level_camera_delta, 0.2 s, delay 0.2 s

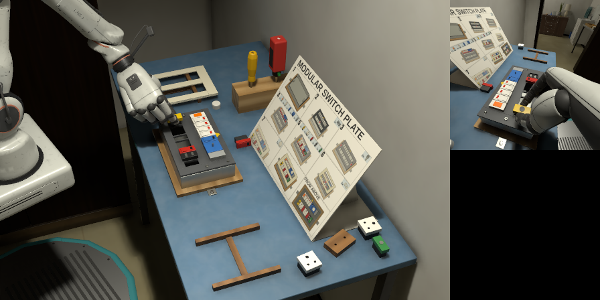R -159 1065 1317, 47 87 14, 30 0 -95, 6, tips 22 47 176, 22 83 178, 10 64 89, -15 61 79, -31 59 72. Base. Camera 1155, 0 67 74, 100 1 0

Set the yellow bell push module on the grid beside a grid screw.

R499505500500500500494t501517495i503483495m500500500r500500500l501500501
